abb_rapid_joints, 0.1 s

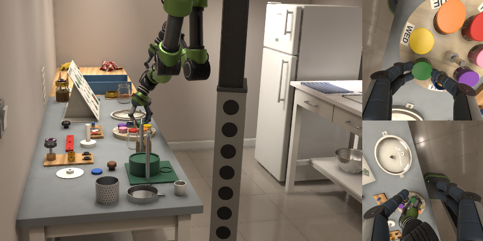R joints 59 -16 139 38 -103 127, 275 -416 263, 0 0 -100, -98 -18 0, 56, tips 0 -37 145, 12 36 147, -12 36 146. L joints -69 26 51 -37 -92 -67, 320 -226 46, 0 0 -100, 77 64 -1, 31, tips 0 24 144, 12 -25 145, -12 -23 145. Torso joints 811. Base. Camera -129 1826 665, 12 -95 -28, -99 -13 3
T_ROB_R: MoveAbsJ [58.8,-15.6,138.5,38.1,-103.0,126.5], vmax, fine, tool0;
T_ROB_R: g_MoveTo 55.9;
T_ROB_R: Set_thumb [0.0,-36.9,145.3];
T_ROB_R: Set_index [11.5,36.1,146.7];
T_ROB_R: Set_middle [-11.5,36.1,146.4];
T_ROB_L: MoveAbsJ [-69.2,26.3,50.6,-37.2,-91.5,-67.2], vmax, fine, tool0;
T_ROB_L: g_MoveTo 30.7;
T_ROB_L: Set_thumb [0.0,24.1,143.6];
T_ROB_L: Set_index [11.5,-24.9,145.3];
T_ROB_L: Set_middle [-11.5,-22.7,144.9];
Set_torso [810.8];
Set_base [0.0,0.0,0.0];

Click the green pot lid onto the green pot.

T_ROB_R: MoveAbsJ [58.8,-15.3,138.5,38.1,-103.2,126.7], vmax, fine, tool0;
T_ROB_R: g_MoveTo 56.1;
T_ROB_R: Set_thumb [0.0,-36.2,145.6];
T_ROB_R: Set_index [11.5,36.4,146.8];
T_ROB_R: Set_middle [-11.5,35.8,147.2];
T_ROB_L: MoveAbsJ [-69.3,26.2,50.5,-37.3,-91.6,-67.1], vmax, fine, tool0;
T_ROB_L: g_MoveTo 16.1;
T_ROB_L: Set_thumb [0.0,10.1,138.6];
T_ROB_L: Set_index [11.5,-13.4,142.8];
T_ROB_L: Set_middle [-11.5,-12.2,142.5];
Set_torso [809.8];
Set_base [0.1,-0.1,0.0];
